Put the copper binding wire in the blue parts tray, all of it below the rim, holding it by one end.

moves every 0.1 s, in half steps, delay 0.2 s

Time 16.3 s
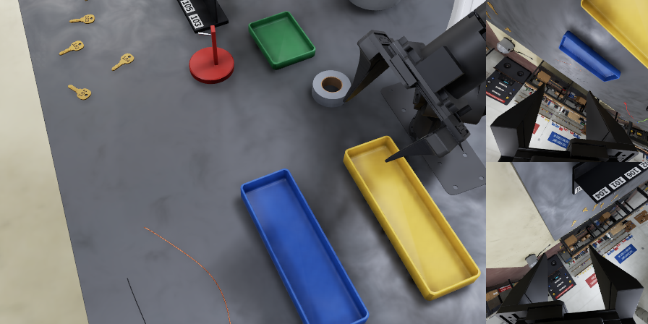C557 R446634497447557437540452422075 L523621337428568484553539424075

hold
L483496492492506499500
L456488479480514496496
L417486470465526492500
L373486461445540490487
L346492450431548485500
L331502441422554478490
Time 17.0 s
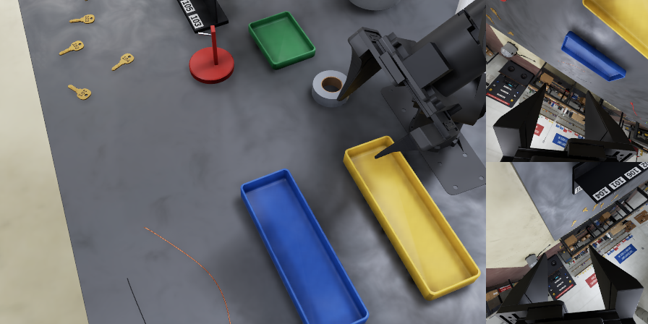C557 R446634497447557437540452422075 L520621338428568488547536420071

L339518438425558464500
L359530440435558449491
L379544446444562436500
L396550453455564427490
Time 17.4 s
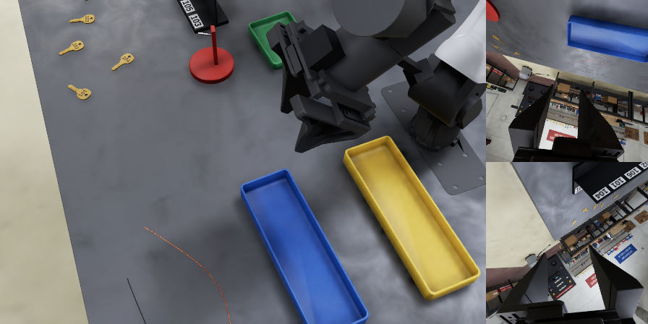C557 R446634497447557437540452422075 L501624338432573494523513403048

L409558463466568422500
L424568472474572417495
L434578479482578416500
L443588484490584417500
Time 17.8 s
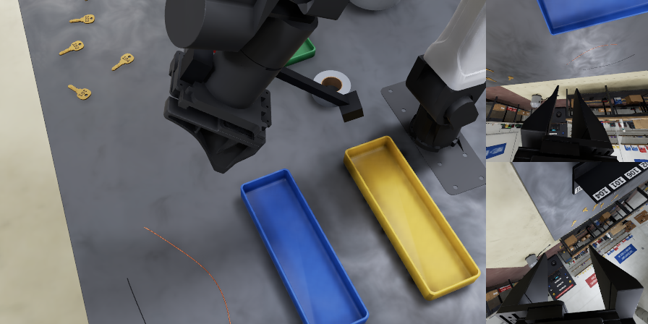C557 R446634497447557437540452422075 L483629332451587493496490401029

L453592487495578425500
L461594490500568438500
L469584491500550456500
L469566491498534476500
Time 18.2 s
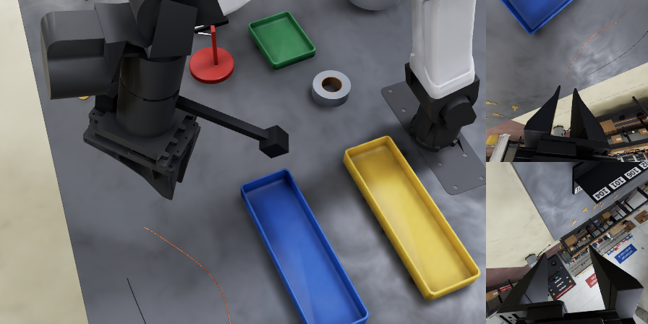C557 R446634497447557437540452422075 L470640329480598498463490408024

L471544491497522490500
L473524491
L477512492496508502500
hold
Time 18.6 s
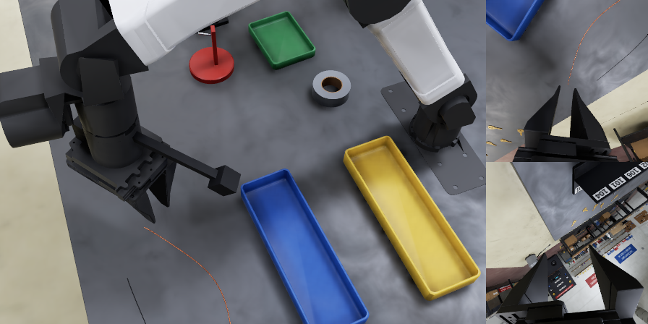C557 R446634497447557437540452422075 L466651328497600501445499416024

hold
L486508497
hold
L484516496500502502500
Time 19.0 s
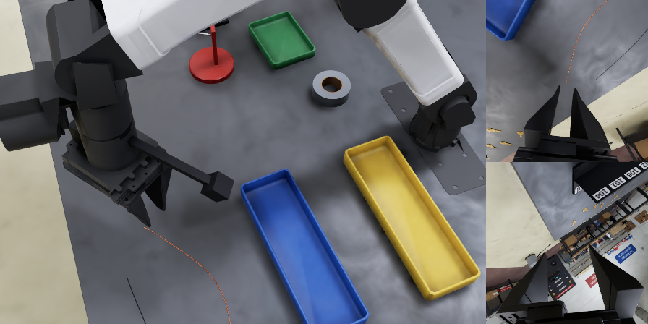C557 R446634497447557437540452422075 L464651328496600501443499418024

L480528496506498501500
L479542494510496499500
L477554494513494495500
L482564498513494493500
L494566499511496493500
L504562500509496493500
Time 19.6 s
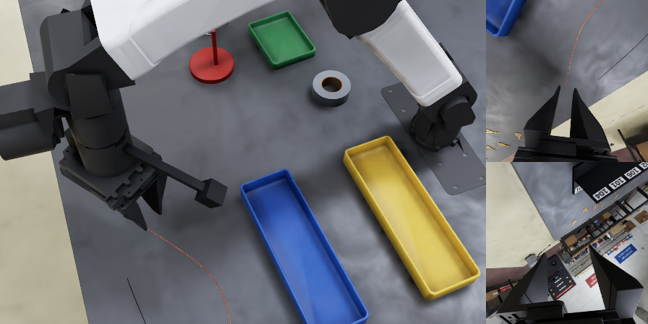C557 R446634497447557437540452422075 L463655328498600503444501417024

L506552503
L508546503
L510546503
L510544503
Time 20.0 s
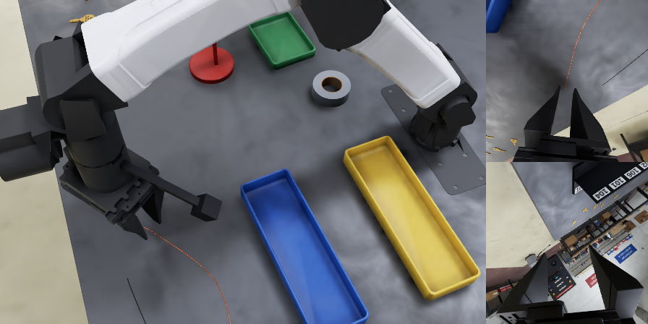C557 R446634497447557437540452422075 L462660328500600506445505417024

L508542503
L506538501
hold
hold
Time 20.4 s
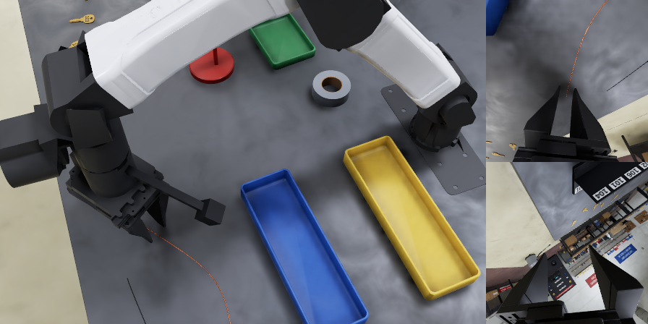C557 R446634497447557437540452422075 L463663328500600507445506417024

L506532501502498498476
hold
hold
hold
hold
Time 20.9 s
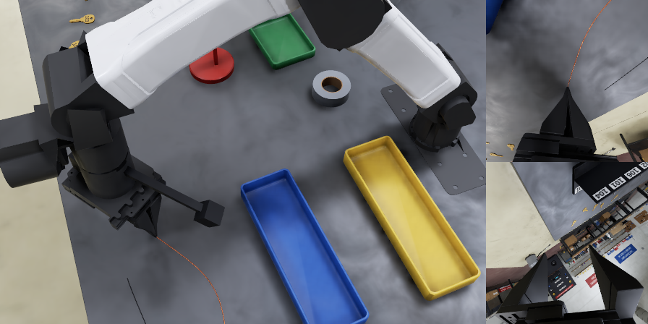C557 R446634497447557437540452422075 L462663327499600505445504417000

hold
L512520505504500496500
L510478505500508498500
L514434503494518497500
L537406508491530493500
L561384508485540490500
L574372507478548498500
L586380509474552503500
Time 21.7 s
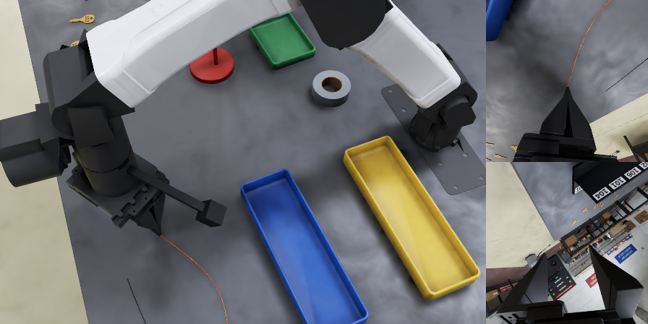C557 R446634497447557437540452422075 L465661328502600505441505419000

L609412511474554499500
L624448510473554493500
L632476509473554491500
L626492509473554491500
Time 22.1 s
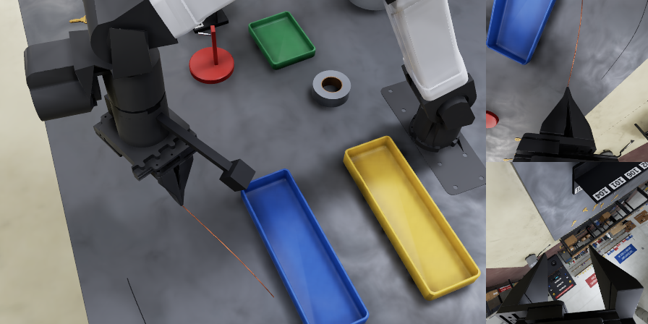C557 R446634497447557437540452422075 L475645330500600496427497432000

L610502509475552493500
L590506505476546498500
L566510503
L542512498
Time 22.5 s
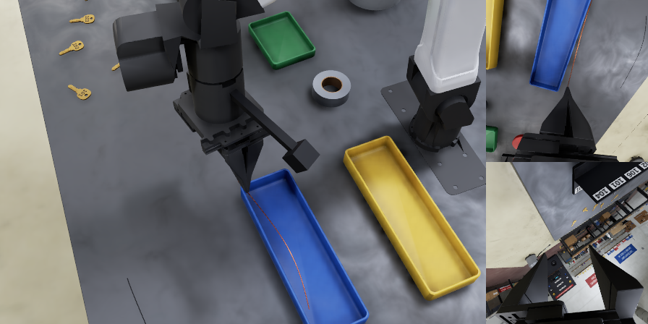C557 R446634497447557437540452422075 L494645333505599487414497449000

L522508496
hold
hold
hold
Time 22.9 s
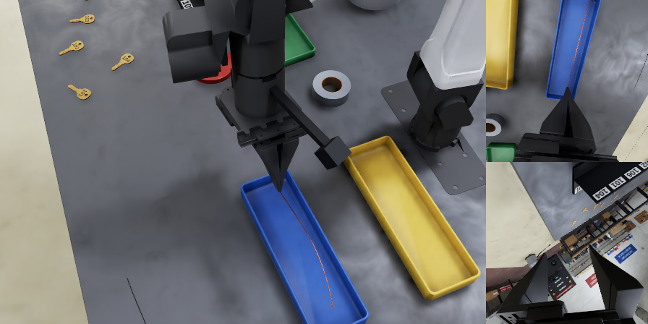C557 R446634497447557437540452422075 L502647334505598482409497458000

hold
hold
hold
hold
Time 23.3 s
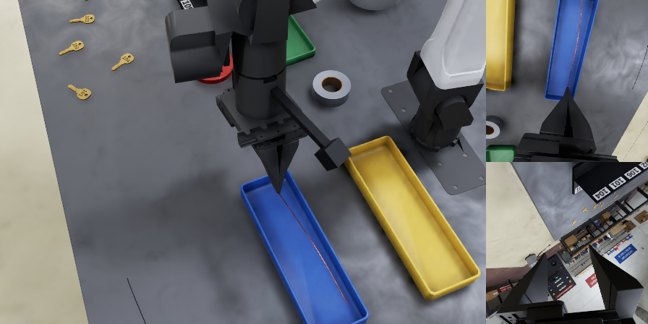C557 R446634497447557437540452422075 L502647333503598481409495459000

hold
hold
hold
hold
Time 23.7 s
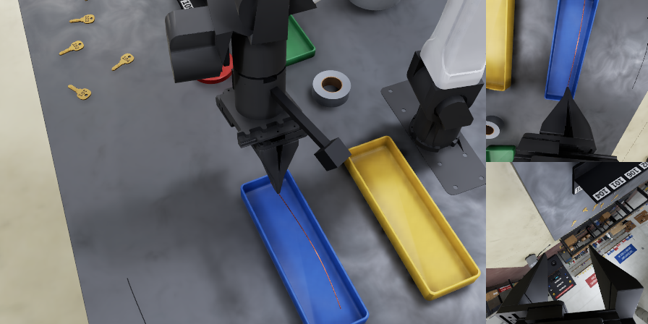C557 R446634497447557437540452422075 L502647333503598481409495459000

hold
hold
hold
hold
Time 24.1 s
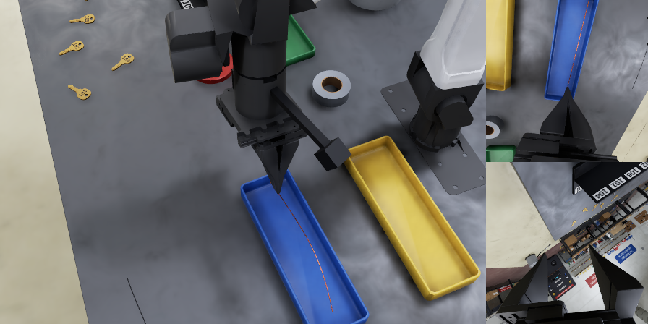C557 R446634497447557437540452422075 L502647333503598481409495459000

L502522498496512504500
L506548501496518504500
L510574501496520500500
L510588501496518498500
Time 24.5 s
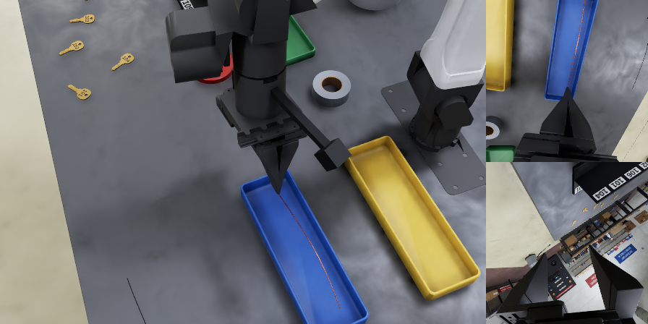C557 R446634497447557437540452422075 L502647333503598481409495460000

L500574500496514500500
L488554497
L484536494
hold
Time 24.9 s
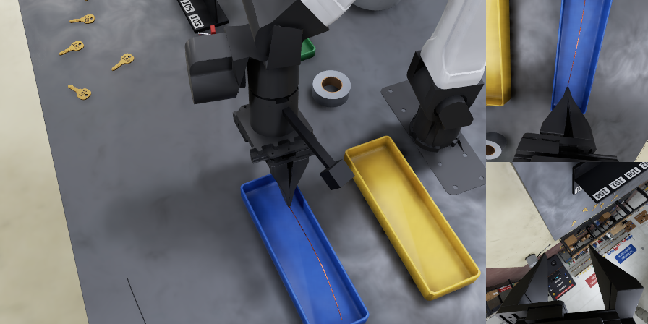C557 R446634497447557437540452422075 L506658334505598481406498465000

hold
L496510498
hold
hold
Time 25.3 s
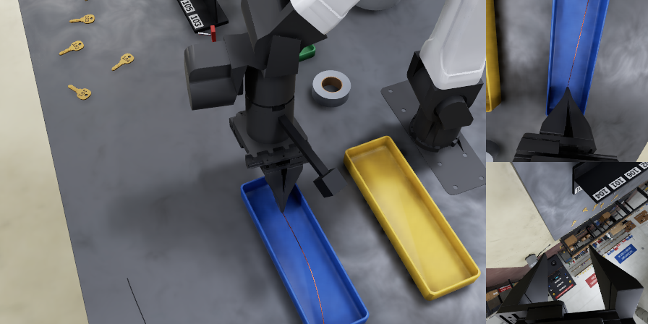C557 R446634497447557437540452422075 L503660334502598480406495466000

L504510500498502496500
hold
hold
L504508498498502496513
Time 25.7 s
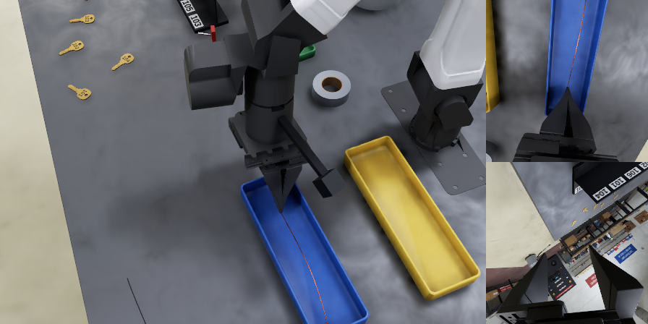C557 R446634497447557437540452422075 L503660334501598480406494466000

hold
hold
hold
L504502500
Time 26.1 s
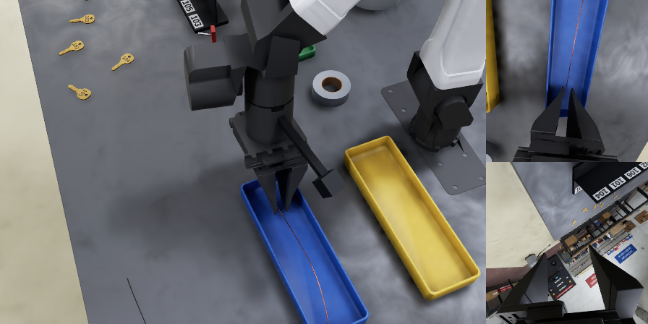C557 R446634497447557437540452422075 L503660334502598480406495466013

L502474500498500500500
L500444500498500504505
L496418500492502521500
L488398499485506545511
L480392496479510566500
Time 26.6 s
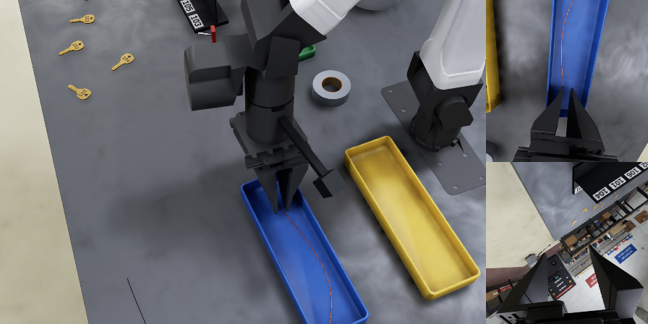C557 R446634497447557437540452422075 L504660334503598480406496466017

L480402496476512578510
L487422491474512582500
L483436486474510584512
L469434485476510580500
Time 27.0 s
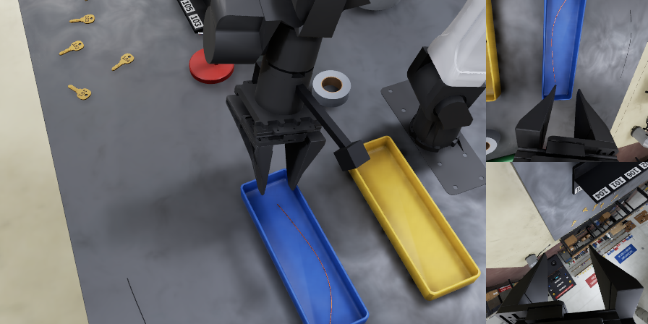C557 R446634497447557437540452422075 L502646334479594475409471469038

L459430484481510572500
L457438486484508555500
hold
hold
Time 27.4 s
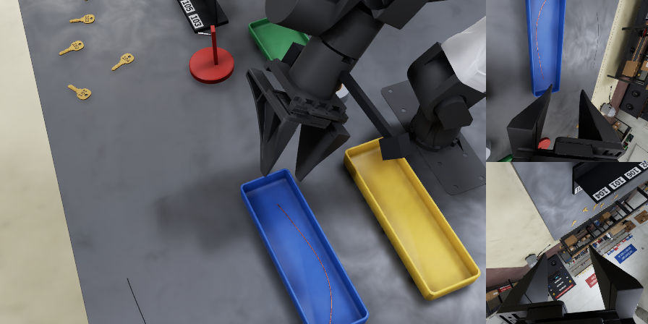C557 R446634497447557437540452422075 L502639333449580468423441476050

hold
hold
hold
hold
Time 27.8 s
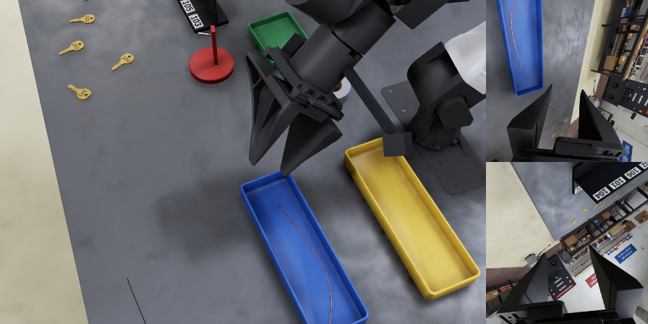C557 R446634497447557437540452422075 L498633332437570466432429480050

hold
hold
hold
hold
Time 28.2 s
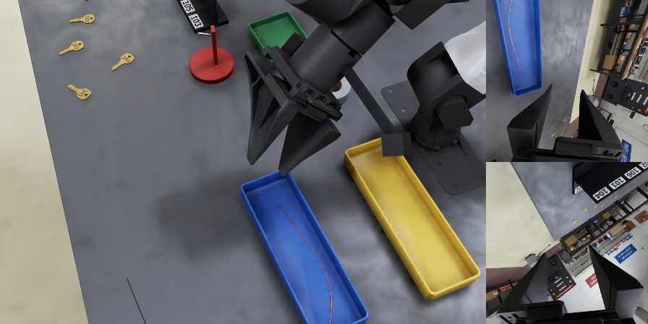C557 R446634497447557437540452422075 L497633332437570466432429481050

hold
hold
hold
hold
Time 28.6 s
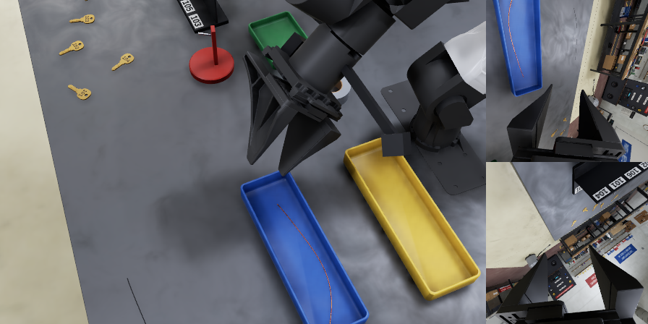C557 R446634497447557437540452422075 L497633332437570466432429481050

done
